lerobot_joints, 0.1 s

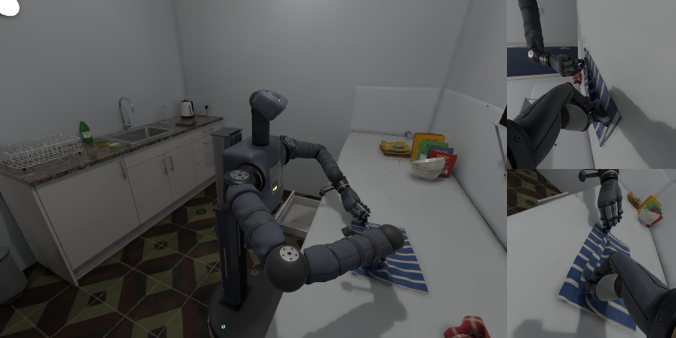R joints 83 45 -89 97 113 -61 -50, 500 -112 908, -2 1 -100, -5 100 1, 0, tips 13 40 124, 20 45 124, 5 51 126, -12 47 122, -28 49 109. L joints 50 65 -70 136 29 -37 -16, 473 131 919, 76 0 -65, -6 100 -7, 0, tips 15 -42 124, 23 -53 127, 3 -46 125, -12 -47 122, -28 -49 109. Torso joints 652. Base. Camera 417 -806 1525, -41 82 -41, 90 44 -1
{"right_j1.pos": 82.8, "right_j2.pos": 45.4, "right_j3.pos": -88.8, "right_j4.pos": 96.5, "right_j5.pos": 113.0, "right_j6.pos": -60.7, "right_j7.pos": -49.6, "right_grip.pos": 0, "right_thumb_x.pos": 12.5, "right_thumb_y.pos": 40.4, "right_thumb_z.pos": 123.9, "right_index_x.pos": 20.3, "right_index_y.pos": 44.8, "right_index_z.pos": 123.7, "right_middle_x.pos": 4.7, "right_middle_y.pos": 51.1, "right_middle_z.pos": 125.7, "right_ring_x.pos": -12.3, "right_ring_y.pos": 47.3, "right_ring_z.pos": 121.7, "right_little_x.pos": -28.0, "right_little_y.pos": 48.8, "right_little_z.pos": 109.1, "left_j1.pos": 50.1, "left_j2.pos": 65.1, "left_j3.pos": -69.6, "left_j4.pos": 136.0, "left_j5.pos": 29.5, "left_j6.pos": -37.2, "left_j7.pos": -15.7, "left_grip.pos": 0, "left_thumb_x.pos": 14.9, "left_thumb_y.pos": -41.9, "left_thumb_z.pos": 123.9, "left_index_x.pos": 22.6, "left_index_y.pos": -53.1, "left_index_z.pos": 126.5, "left_middle_x.pos": 2.9, "left_middle_y.pos": -46.2, "left_middle_z.pos": 124.6, "left_ring_x.pos": -12.3, "left_ring_y.pos": -46.8, "left_ring_z.pos": 121.9, "left_little_x.pos": -27.5, "left_little_y.pos": -49.3, "left_little_z.pos": 109.2, "t1.pos": 651.8, "forward.pos": 0.0, "left.pos": 0.0, "turn_left.pos": 0.0}

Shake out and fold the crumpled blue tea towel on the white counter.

{"right_j1.pos": 82.8, "right_j2.pos": 45.7, "right_j3.pos": -88.8, "right_j4.pos": 96.9, "right_j5.pos": 113.0, "right_j6.pos": -60.7, "right_j7.pos": -49.5, "right_grip.pos": 0, "right_thumb_x.pos": 18.3, "right_thumb_y.pos": 68.2, "right_thumb_z.pos": 110.7, "right_index_x.pos": 19.2, "right_index_y.pos": 31.6, "right_index_z.pos": 117.4, "right_middle_x.pos": 4.8, "right_middle_y.pos": 42.2, "right_middle_z.pos": 121.9, "right_ring_x.pos": -12.3, "right_ring_y.pos": 47.2, "right_ring_z.pos": 121.7, "right_little_x.pos": -27.9, "right_little_y.pos": 48.8, "right_little_z.pos": 109.1, "left_j1.pos": 49.6, "left_j2.pos": 65.3, "left_j3.pos": -69.4, "left_j4.pos": 136.5, "left_j5.pos": 28.5, "left_j6.pos": -37.2, "left_j7.pos": -15.3, "left_grip.pos": 0, "left_thumb_x.pos": 20.6, "left_thumb_y.pos": -79.8, "left_thumb_z.pos": 101.6, "left_index_x.pos": 17.8, "left_index_y.pos": -25.9, "left_index_z.pos": 113.2, "left_middle_x.pos": 5.4, "left_middle_y.pos": -37.0, "left_middle_z.pos": 119.4, "left_ring_x.pos": -12.3, "left_ring_y.pos": -46.9, "left_ring_z.pos": 122.0, "left_little_x.pos": -27.7, "left_little_y.pos": -50.0, "left_little_z.pos": 109.2, "t1.pos": 651.7, "forward.pos": 0.0, "left.pos": 0.0, "turn_left.pos": 0.0}
